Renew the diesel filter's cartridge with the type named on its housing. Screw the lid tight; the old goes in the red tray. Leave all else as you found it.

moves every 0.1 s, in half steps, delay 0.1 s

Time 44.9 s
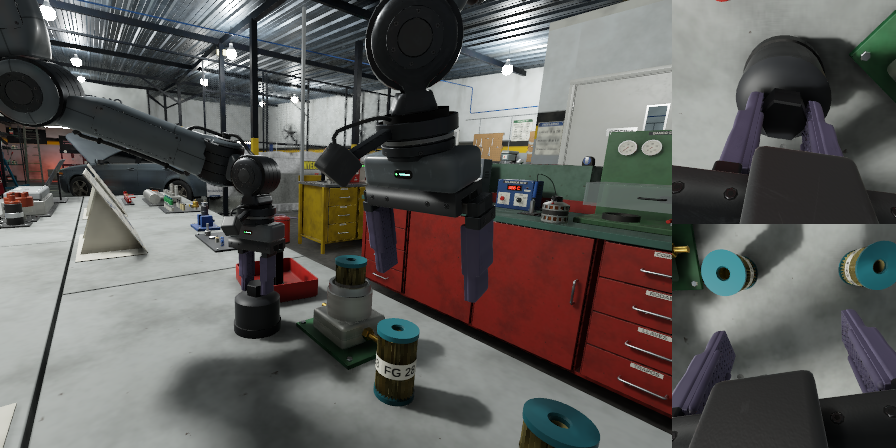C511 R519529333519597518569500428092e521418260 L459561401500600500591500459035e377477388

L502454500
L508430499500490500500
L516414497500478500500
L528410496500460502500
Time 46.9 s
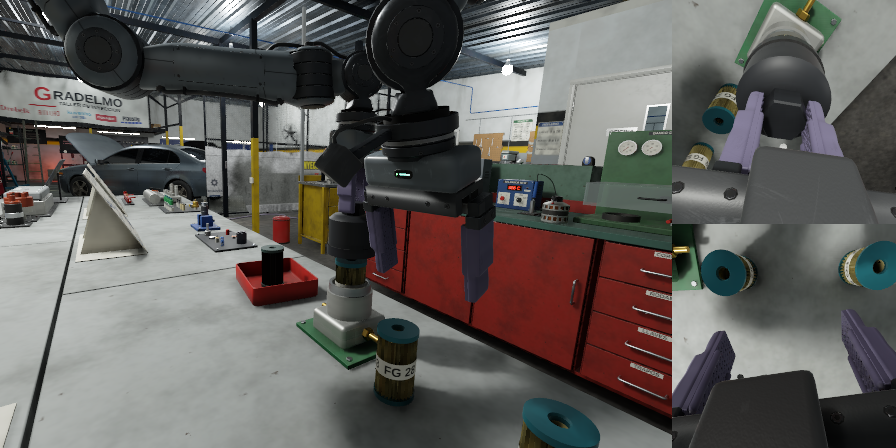C511 R519529333519597518569500428092e521418260 L503520395500600500555500584035e413466380

L500522500500470500500
L498536498500454500500
L500542500500444500500
L500542500500448500500e506496499
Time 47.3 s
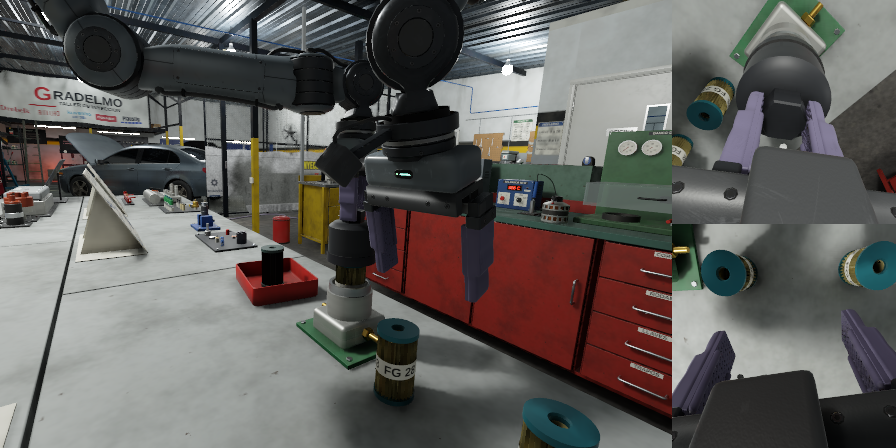C511 R519529333519597518569500428092e521418260 L503525395500600500536500593035e414466379

L500536500500460500500e502498502
L500528500500478500500e502500502
L500520500500492500500e502500500
L502514500
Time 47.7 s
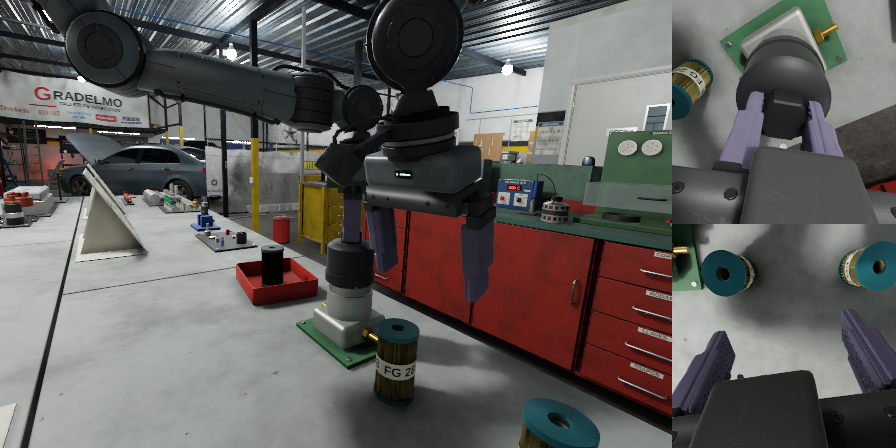C511 R519529333519597518569500428092e521418260 L502534395500600500507500600035e415465379

L500510500
L500504500
hold
hold
L500502500500550500500
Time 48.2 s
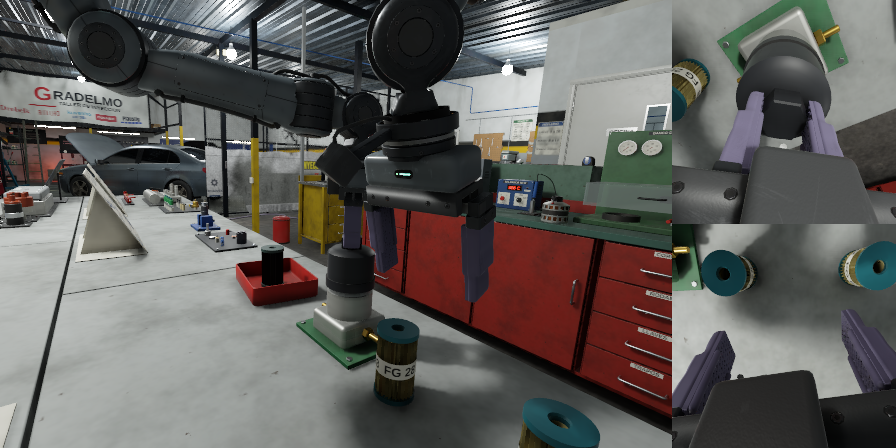C511 R519529333519597518569500428092e521418260 L503536395500600500506500600035e415465379

L500502500500600500500
L500502500500618500500
L500502500500618500500
L500502500500620500500
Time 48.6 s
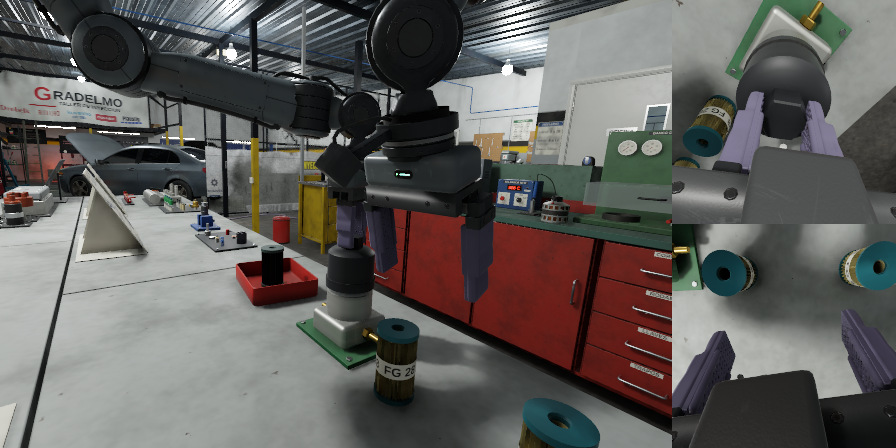C511 R519529333519597518569500428092e521418260 L503536395500600500560500580035e415465381

L500502500500620500500
L500502500500618500500
L500502498500618500500
L500502498500618500500
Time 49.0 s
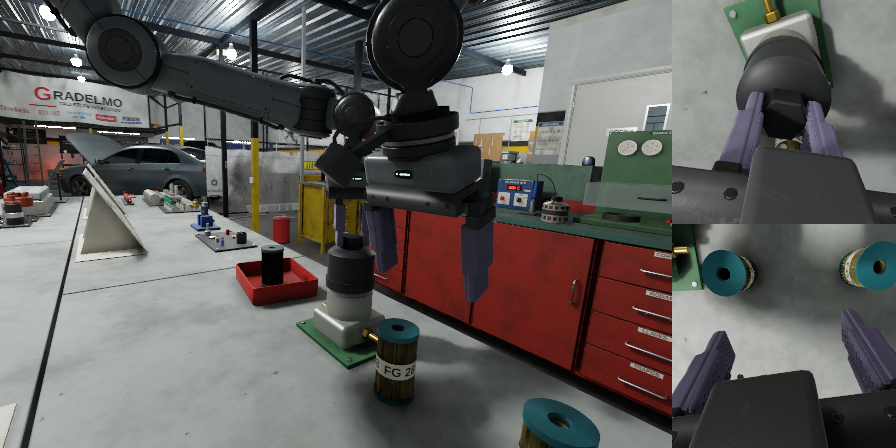C511 R519529333519597518569500428092e521418260 L503536395500600500600500502035e416463386

L500502498500618500500e526470536
L500502498500618500500
L500502498500618500500
L500500498500616500500
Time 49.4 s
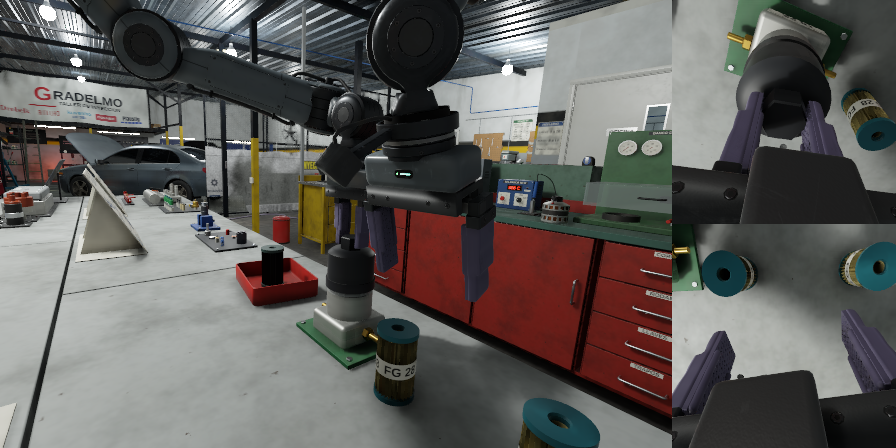C511 R520529333519597518569500428092e521418260 L503536395500600500564500423035e422457393

L500500500500618500500
L500500500500618500500
L500500500500616500500
L500500500500616500500
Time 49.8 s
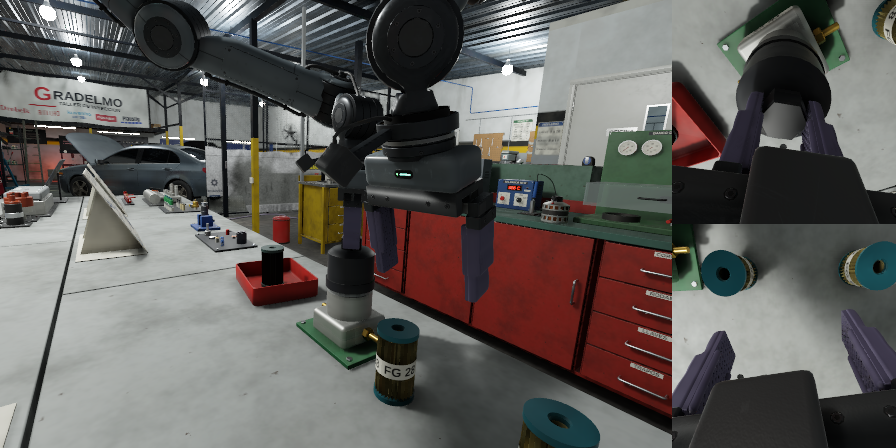C511 R519529333519597518569500428092e521418260 L503536395500600500479500402035e427450399

L500500500500618500500
L500500500500618500500
L500500500500616500500
L500500500500616500500
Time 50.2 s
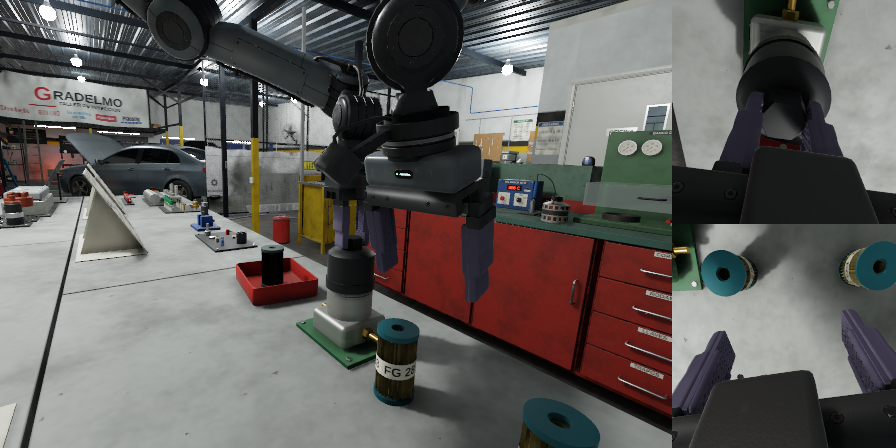C511 R519529333519597518569500428092e521418260 L503536395500600500411500455035e431444401

L500500500500618500500
L500500500500618500500
L500500500500618500500
L500500500500618500500
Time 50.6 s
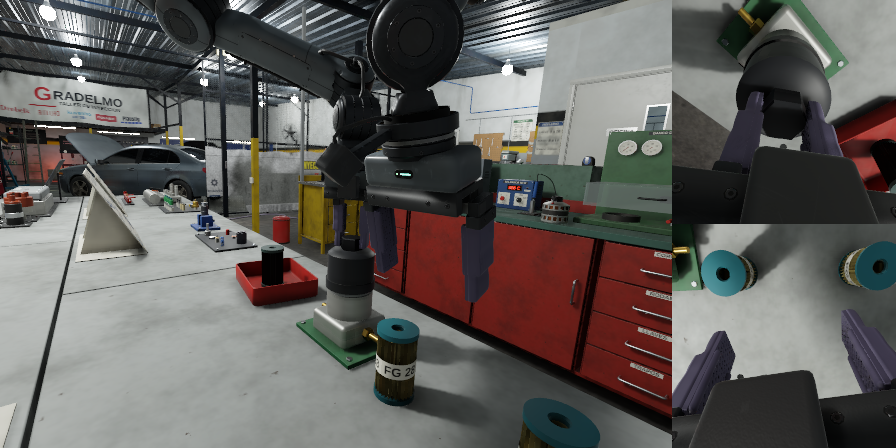C511 R519529333519597518569500428092e521418260 L503536395500600500409500542035e434440402

L500500500500618500500
L500500500500616500500
L500502500500610500518
L500500500500568500500
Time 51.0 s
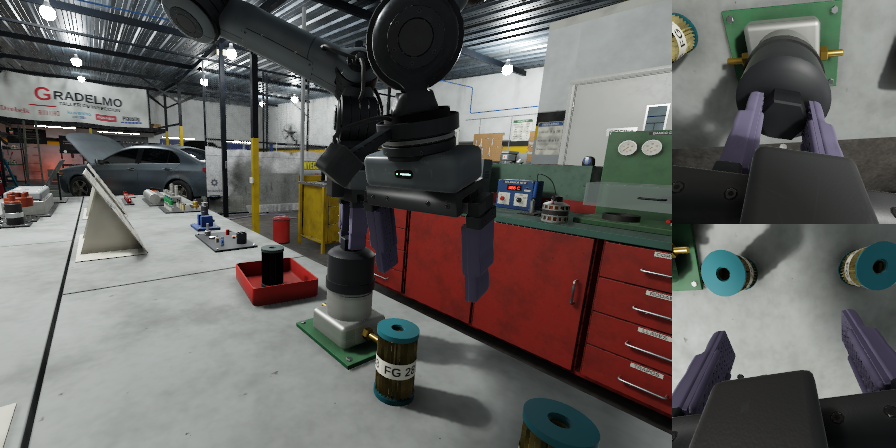C511 R519529333519597518569500428092e521418260 L503536395500600500476500597035e437436402

L500500500500524500500
hold
hold
hold
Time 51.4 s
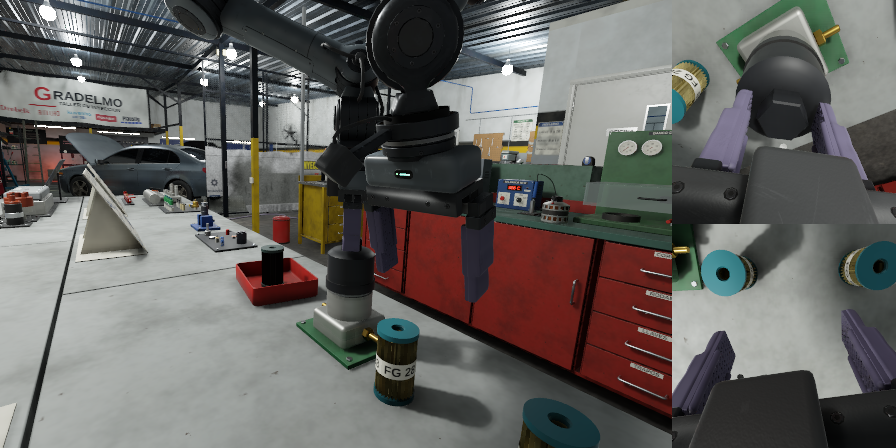C511 R519529333519597518569500428092e521418260 L503536395500600500507500600053e437435402

hold
hold
L500500500500450500500
L500500500500400500500
L498502500500384500500
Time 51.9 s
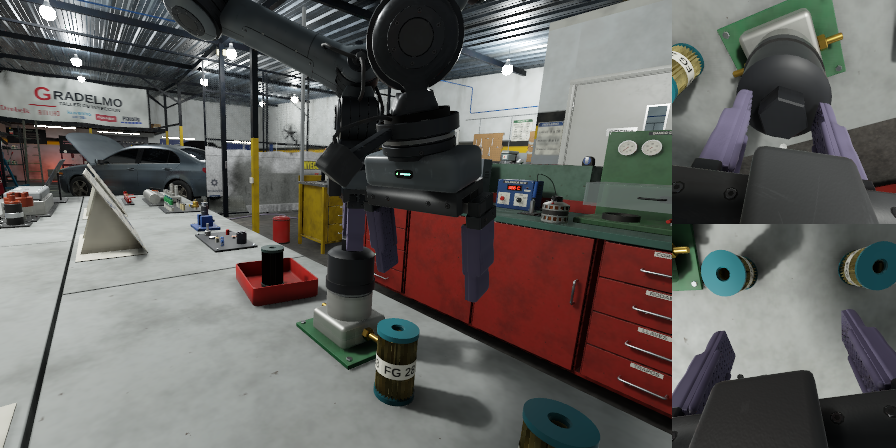C511 R519529333519597518569500428092e521418260 L503536395500600500480500598053e437435402

L500500500500382500500
L500500500500382500500
L500500500500382500500
L500502500500382500500
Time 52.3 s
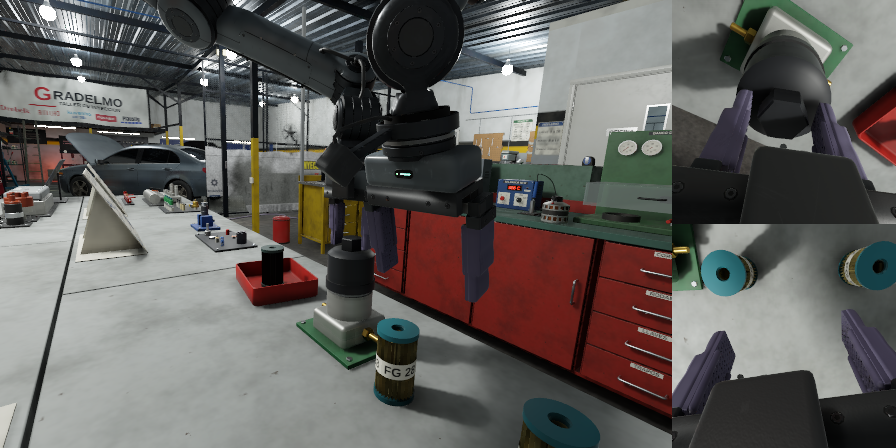C511 R519529333519597518569500428092e521418260 L503536395500600500411500546053e435439402

L500500500500382500500
L500500500500382500500
L500500500500382500500
L500500500500382500500
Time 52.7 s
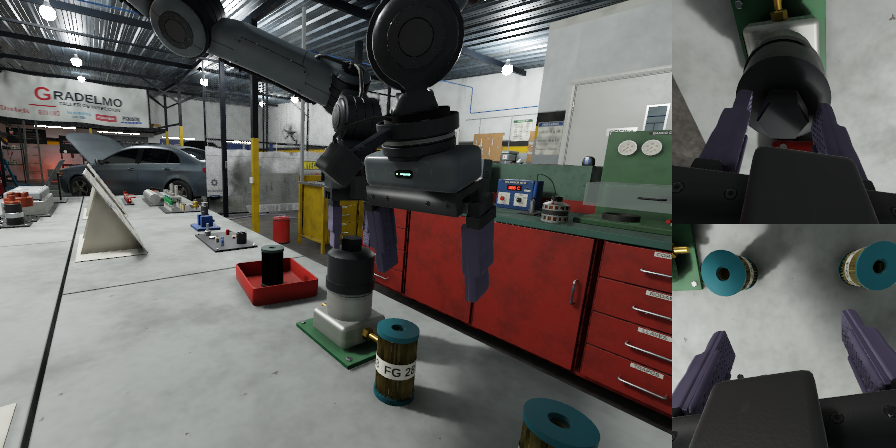C511 R519529333519597518569500428092e521418260 L503536395500600500409500459053e432443401

L500500500500382500500
L500502500500384500500
L500502500500384500500
L500500500500382500500
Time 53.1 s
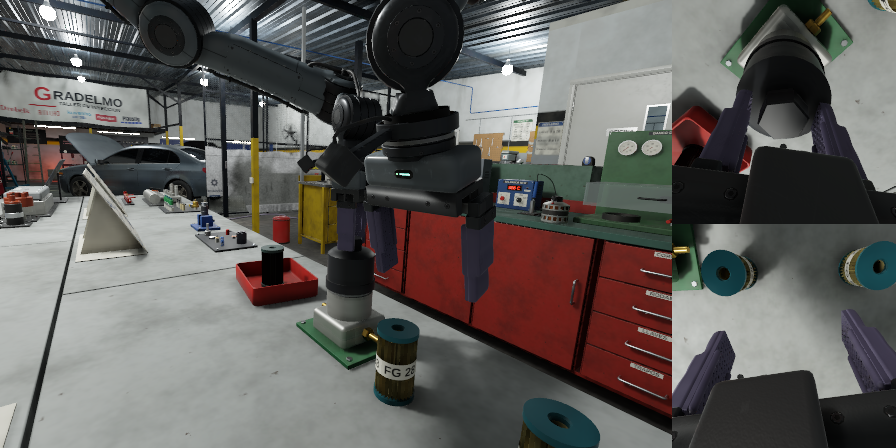C511 R519529333519597518569500428092e521418260 L503536395500600500475500403053e428449399

L500500500500382500500
L500500498500384500500
L500500498500384500500
L500500500500384500500
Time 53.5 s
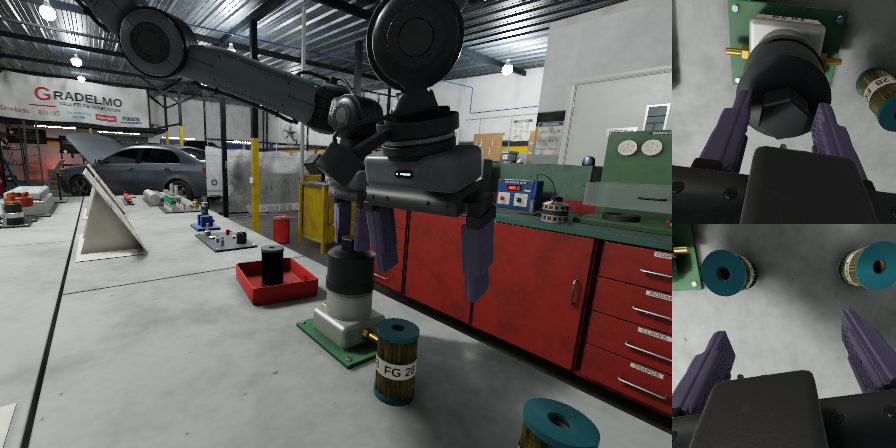C511 R519529333519597518569500428092e521418260 L503536395500600500560500420053e423455395

L500500500502382500500
L502500500502382500500
L500502500500384500500
L500500500500384500500
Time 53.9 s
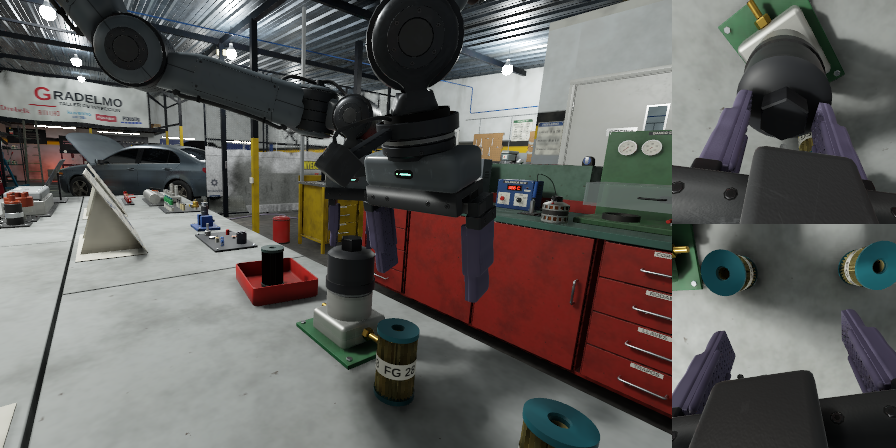C511 R519529332519597518569500428092e521418260 L503536395500600500600500498053e417462387

L502500498502384500500
L502500500502384500500
L500500500502384500500
L500500500502384500500e500502486
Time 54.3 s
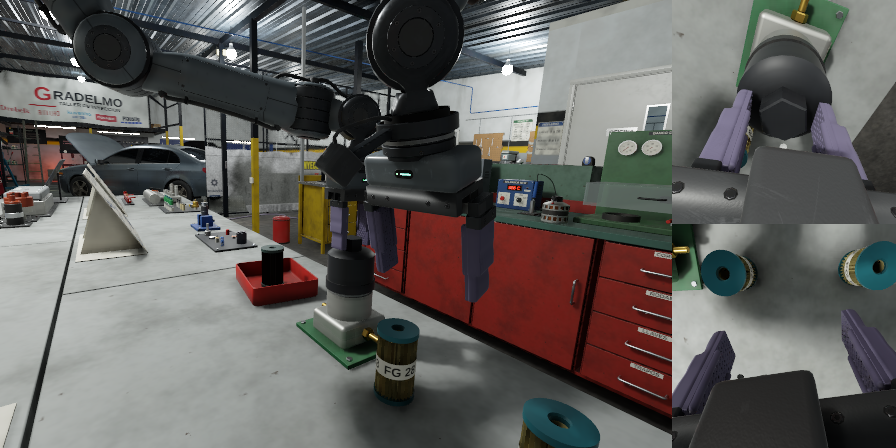C511 R519529333519597518569500428092e521418260 L503536395500600499564501577053e415464381

L500500500502390500460
L502498502502432500460
L502500498500478500460
hold
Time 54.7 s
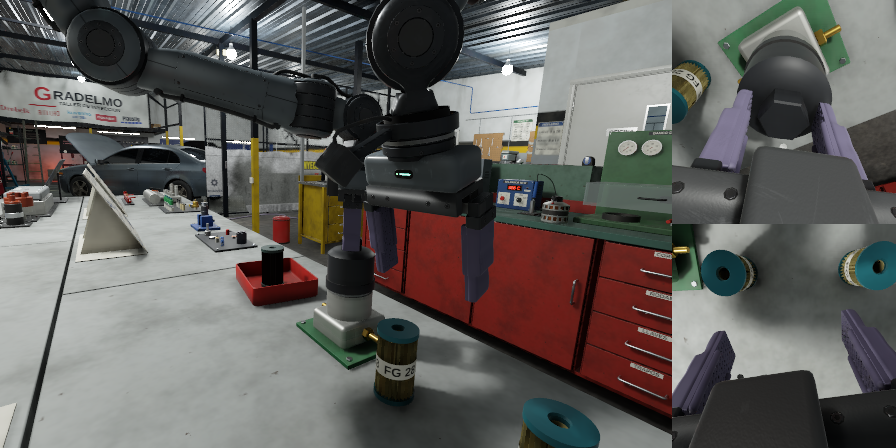C511 R519529332519597518569500428092e521418260 L503536395500600500506500600049e416464378

L498500502500500500460
L498500500500500500490
L500500500500502500490
L500500500500502500490
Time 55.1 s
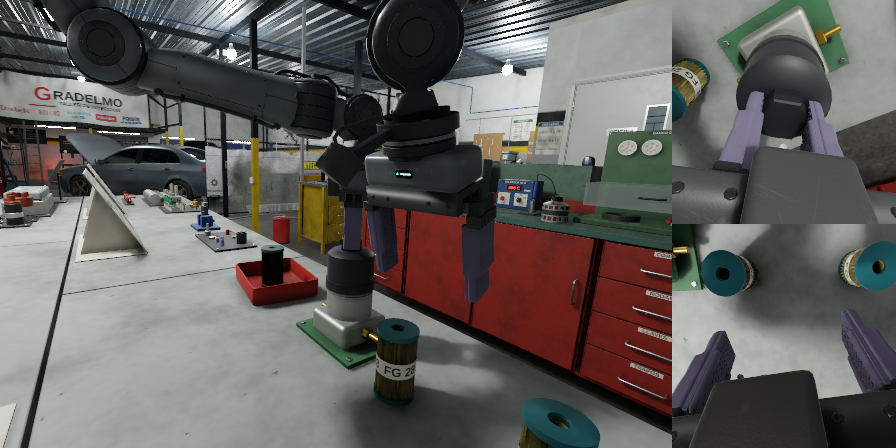C511 R519529333519597518569500428092e521418260 L503536395500600500506500600035e416464378

hold
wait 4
L500500500500550500500
L500500500500600500500
L500500500500616500500
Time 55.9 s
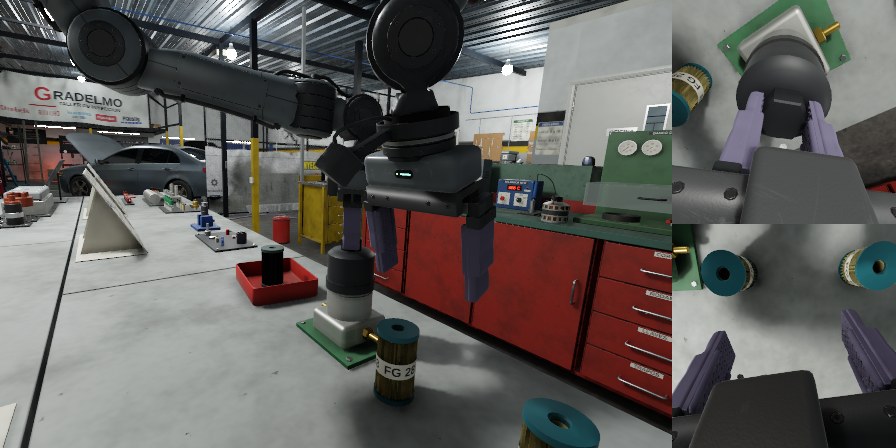C511 R519529333519597518569500428092e521418260 L503536395500600500521500598035e415464379

L500500500500618500500
L500500500500620500500
L500500500500618500500e509490531
L500500500500618500500
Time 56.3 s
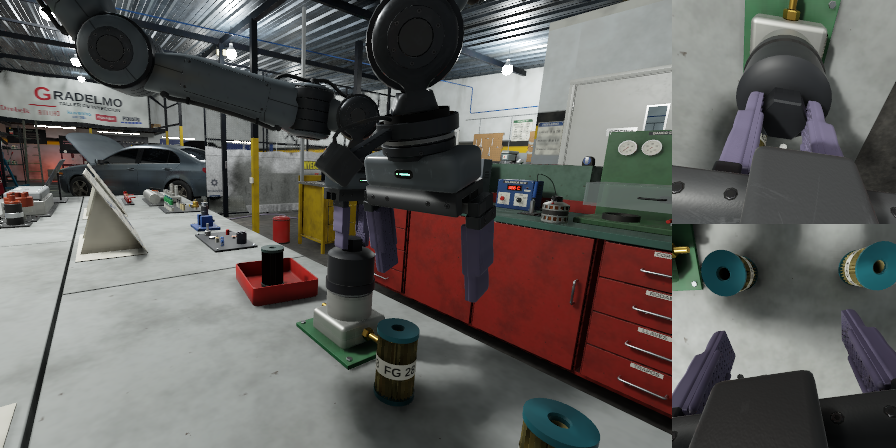C511 R519529333519597518569500428092e521418260 L503537395500600500589500545035e415464383

L500500500502620500500
L500500500502620498500
L500500500500618498500e524470535
L500500500500618498500
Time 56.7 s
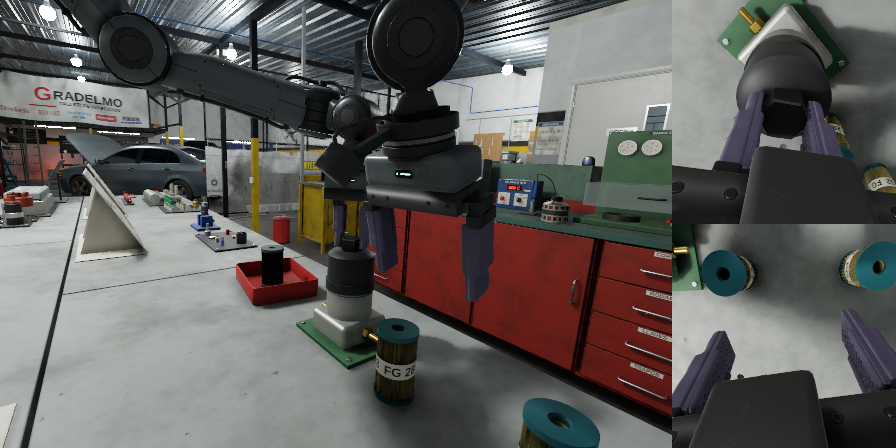C511 R519529333519597518569500428092e521418259 L503537395500600500591500458035e419460390

L500500500500618498500
L502500500500618498500
L502500500500616498500
L500500500500618498500
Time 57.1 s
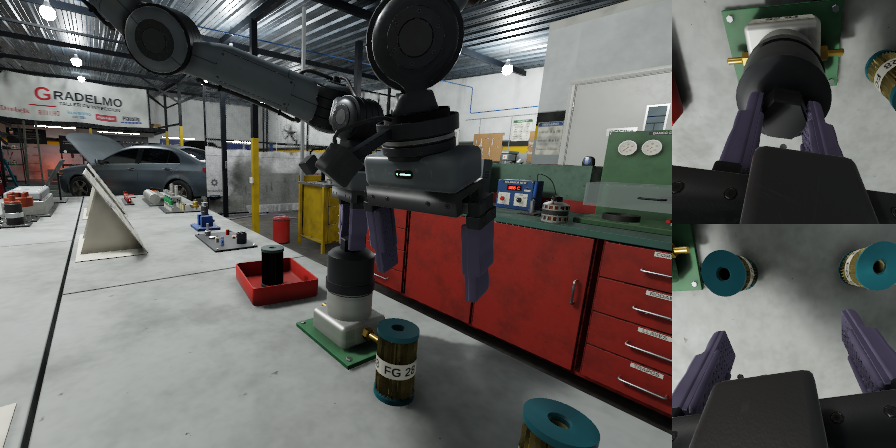C511 R519529333519597518569500428092e521418260 L503537395500600500524500403035e425453396

L500500500500618498500
L500500500500616500500
L502500500500618500500
L500500498500618500500
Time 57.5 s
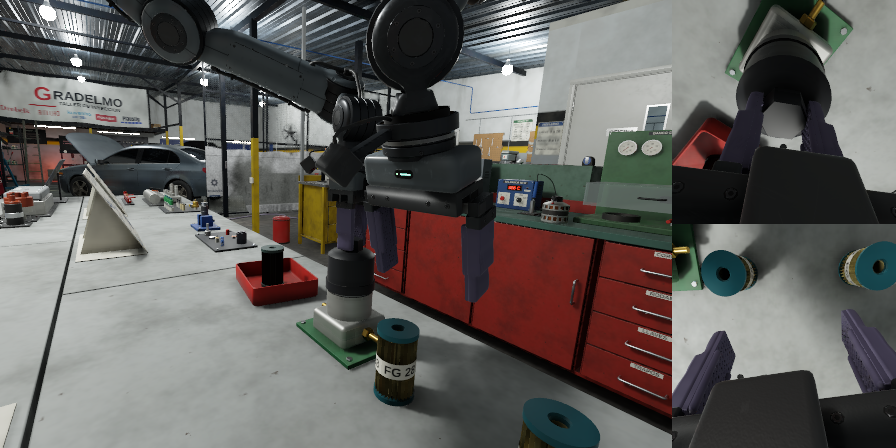C511 R519529333519597518569500428092e521418260 L503537395500600500439500421035e430446400

L500500498500616500500
L500500498500616500500
L500500498500618500500
L500500498500618500500
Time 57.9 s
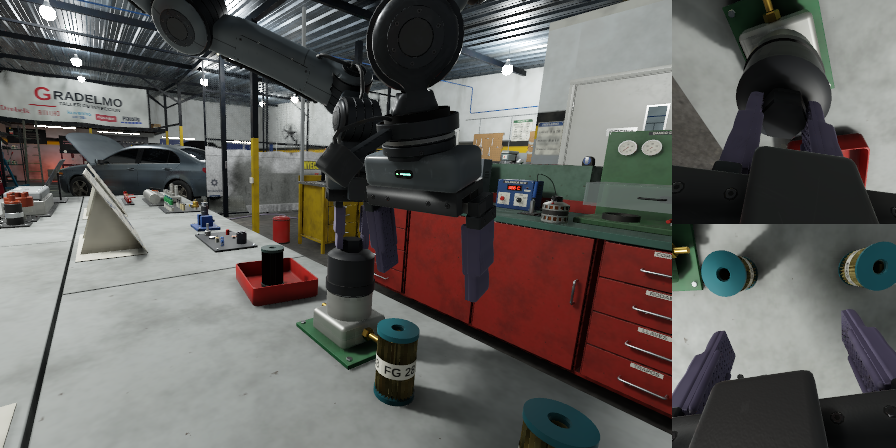C511 R519529333519597518569500428092e521418260 L503537395500600500400500498035e433441401

L500500498500618500500
L500500498500618500500
L500500498500618500500
L500500498500618500500
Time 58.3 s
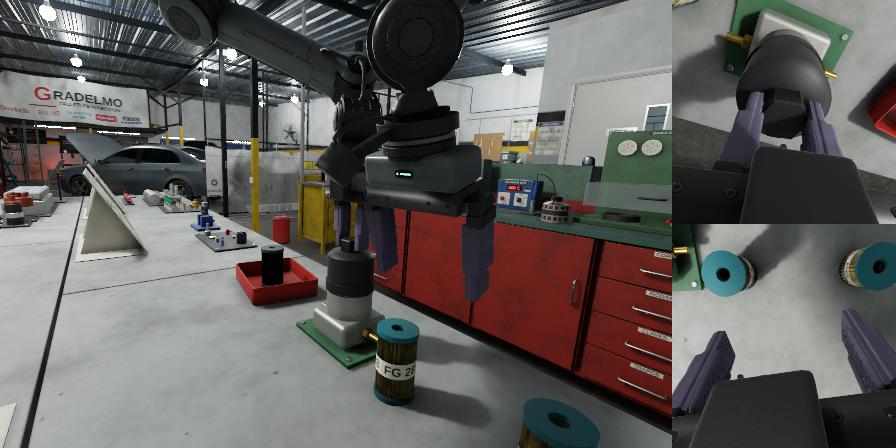C511 R519529333519597518569500428092e521418260 L503537395500600500436500577035e436437401

L500500500500610500518
L500500500500566500500
L500500500500522500500
hold
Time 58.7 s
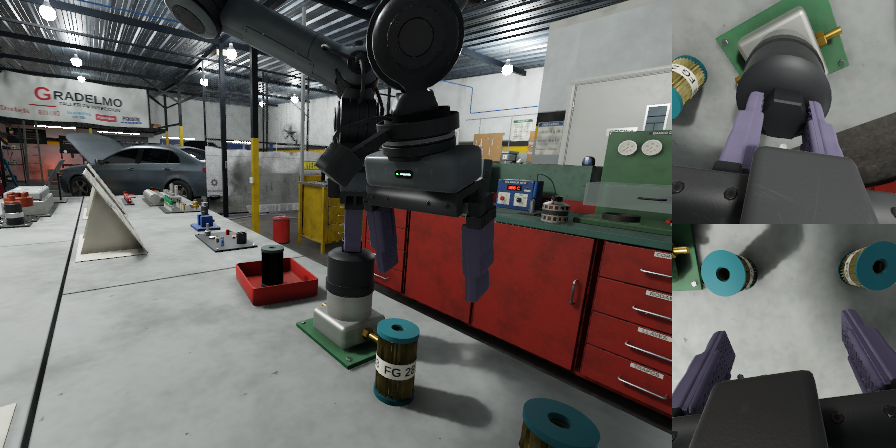C511 R519529333519597518569500428092e521418260 L503537395500600500505500600035e438435401

L500500500500500500500
hold
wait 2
L500500500500450500500
L500500500500400500500
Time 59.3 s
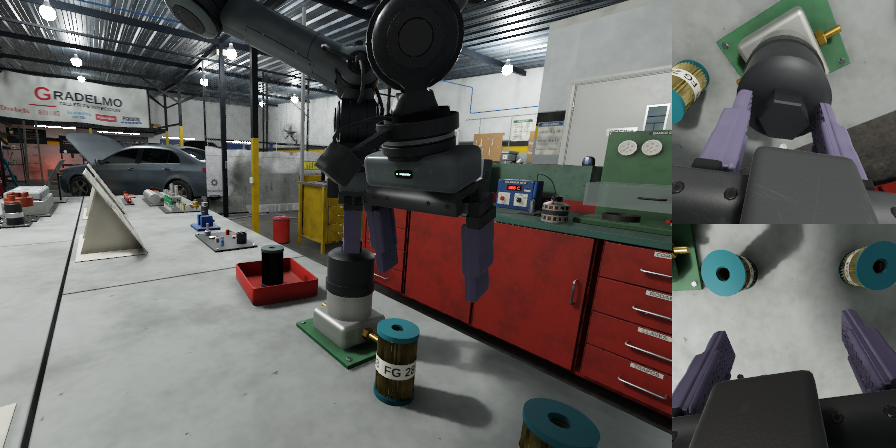C511 R519529333519597518569500428092e521418260 L503537395500600500506500600053e438434401

L498500500500382500500
L500500500500382500500
L500500500500382500500
L500500500500382500500
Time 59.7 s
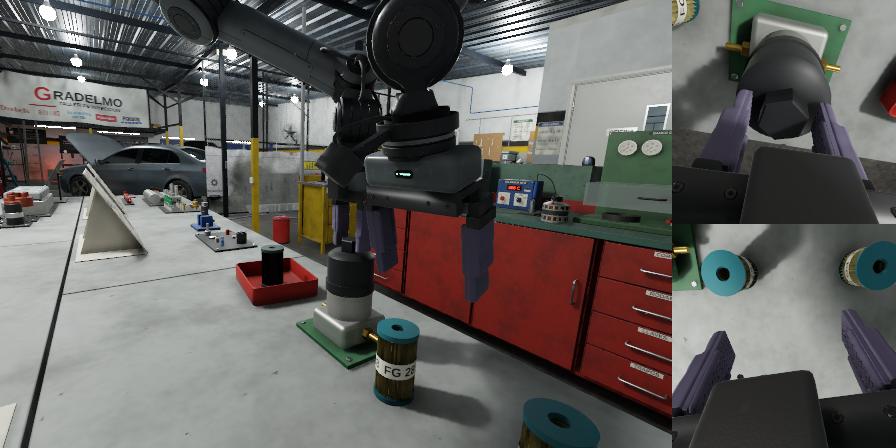C511 R519529333519597518569500428092e521418260 L503537395500600500431500573053e435438401

L500500500500382500500
L500500500500384500500
L500500500500382500500
L500502500500382500500
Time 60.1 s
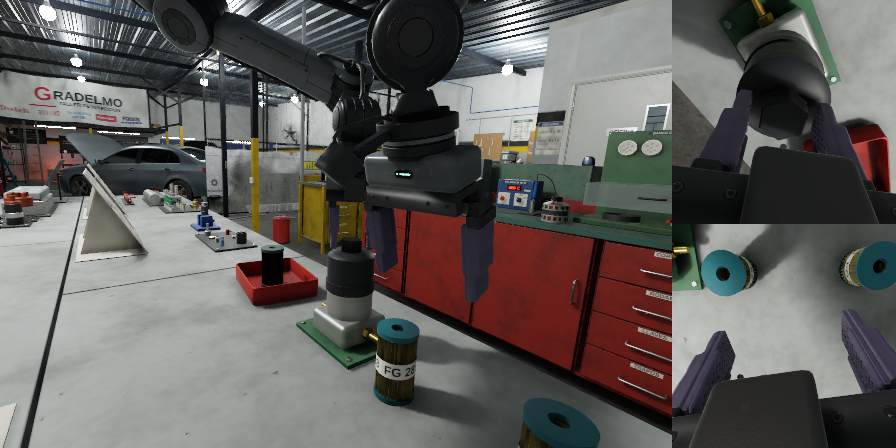C511 R519529333519597518569500428092e521418260 L503537395500600500400500492053e433442401

L500500500500382500500
L500500500500382500500
L500500500500382500500
L500500500500384500500
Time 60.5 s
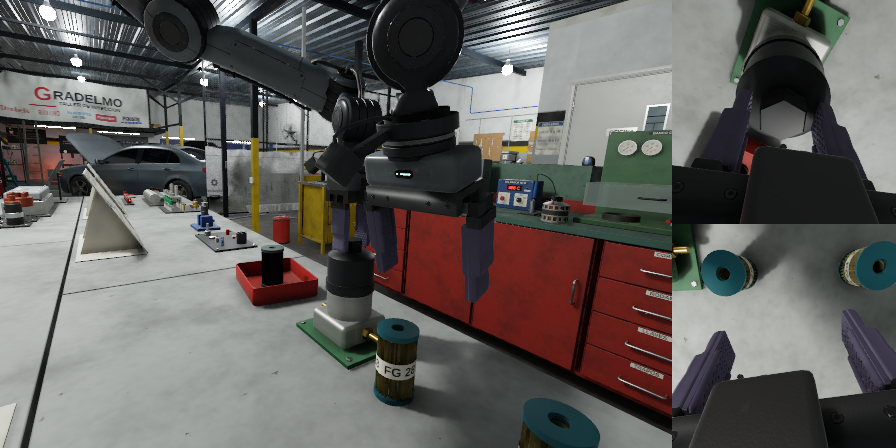C511 R519529333519597518569500428092e521418260 L503537395500600500445500417053e429447400

L500500500500384500500
L500502500500382500500
L502502498500382500500
L500500498500384500500
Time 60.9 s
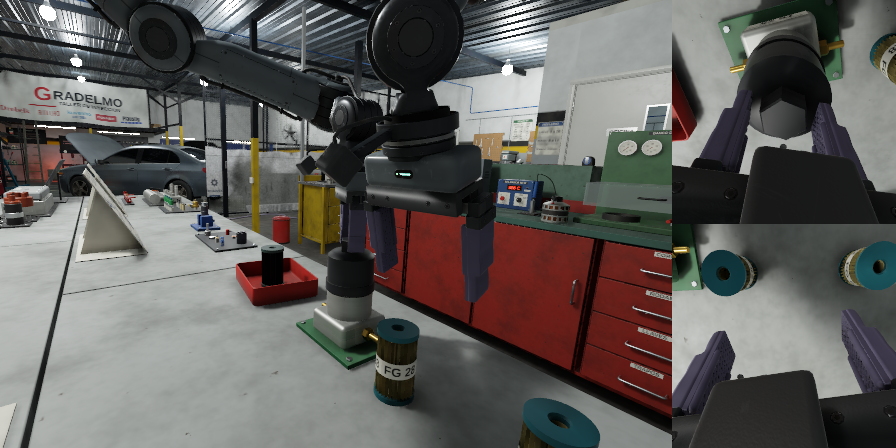C511 R519529333519597518569500428092e521418260 L503537395500600500531500405053e424453396

L500500500502384500500
L500500500502382500500
L500500500500382500500
L500500500500384500500
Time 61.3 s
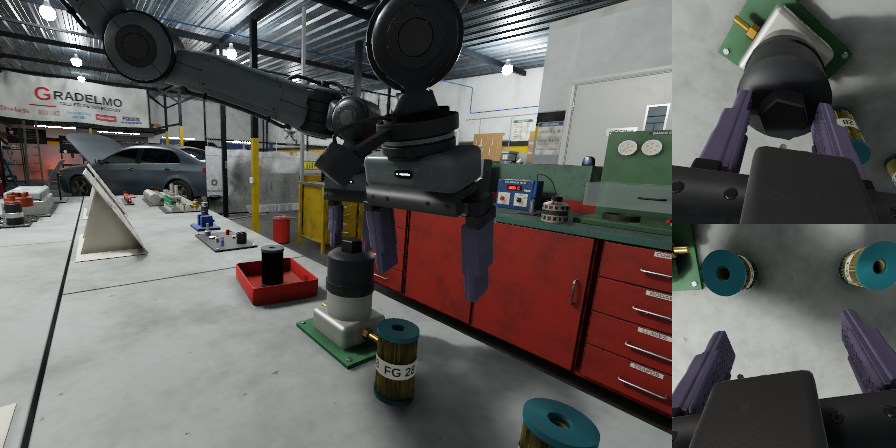C511 R519529333519597518569500428092e521418260 L503537395500600500594500465053e419460389

L500500500502384500500
L502500498502384500500
L502500500502384500500
L502500500502384500500e497506484
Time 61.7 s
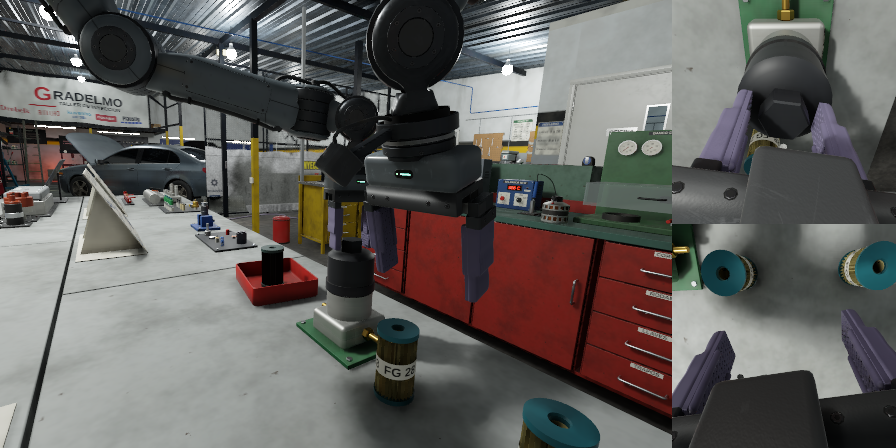C511 R519529333519597518569500428092e521418260 L503537395499600499586501552053e415464382

L500500500502384500500
L498500502502392500460
L500500498502432500460e501498494
L502500500502478500460
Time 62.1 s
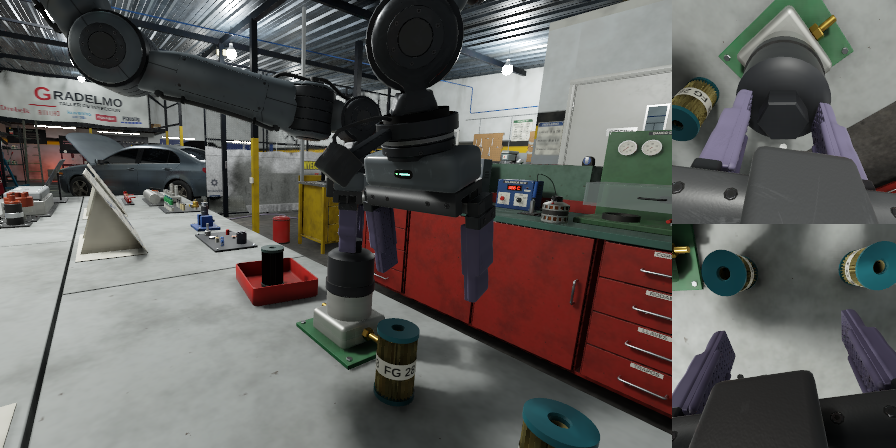C511 R519529333519597518569500428092e521418260 L502537395500600499516500599053e415465378

hold
L500500500498502500460
L500500500498500500490
L500500500500500500490
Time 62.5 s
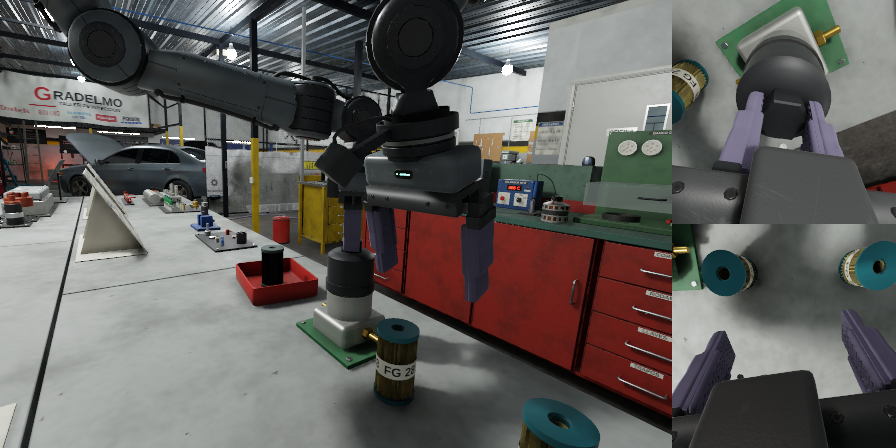C511 R519529333519597518569500428092e521418260 L503537395500600500506500600035e415464379

L500500500500500500490
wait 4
L500500500500546500500
L500500500500592500500
L500500500500608500500
L500500500500610500500
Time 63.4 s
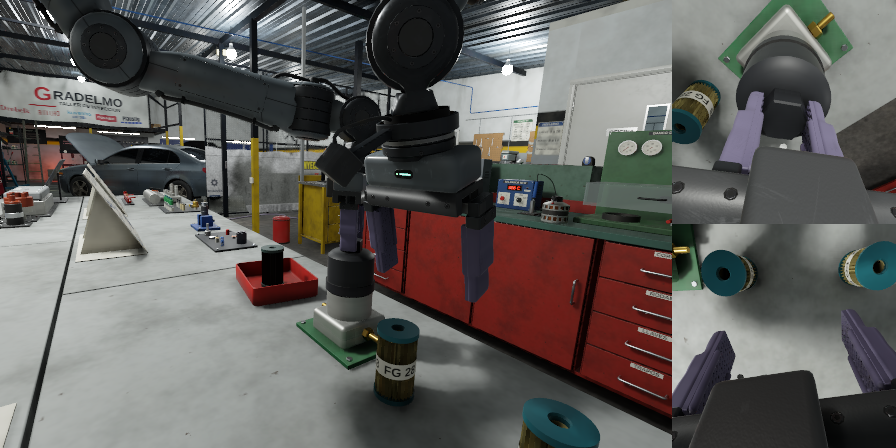C511 R519529333519597518569500428092e521418260 L503537395500600500538500592035e415464380

L500500500500608500500
L500500500500608500500
L500500500500608500500
L500500500500608500500
